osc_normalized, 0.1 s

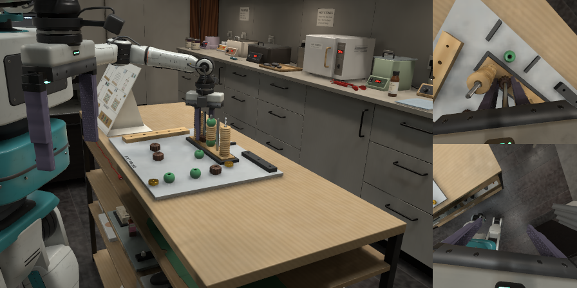R 318 -195 274, 0 0 -100, 0 -100 0, 128. L 373 600 47, 0 0 -100, 100 -8 0, 34. Base. Camera 655 -749 493, -16 93 -32, 98 18 3

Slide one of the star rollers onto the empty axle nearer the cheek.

[0.000, 0.000, 0.000, 0.000, 0.000, 0.000, -1.00, 0.000, 0.000, 0.000, 0.000, 0.000, 0.000, 0.23, 0.000, 0.000, 0.000]
